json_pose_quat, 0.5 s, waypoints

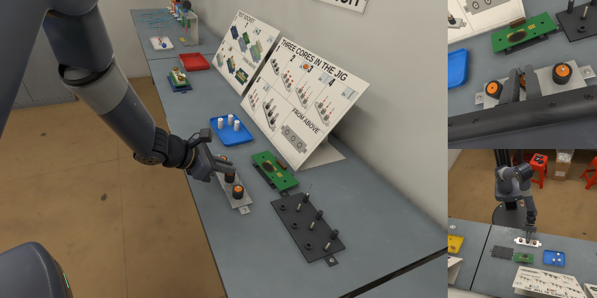R 581 171 58, 81 -21 -55, -25 -97 0, 12. Base. Camera 288 -196 516, 46 62 -64, 82 -57 3
{"arm": {"position": [0.581, 0.171, 0.058], "rotation": [0.061, 0.873, -0.112, 0.471], "gripper": 0.012}, "base": [0.000, 0.000, 0.000]}

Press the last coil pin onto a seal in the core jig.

{"arm": {"position": [0.568, 0.174, 0.073], "rotation": [0.060, 0.873, -0.112, 0.470], "gripper": 0.014}}
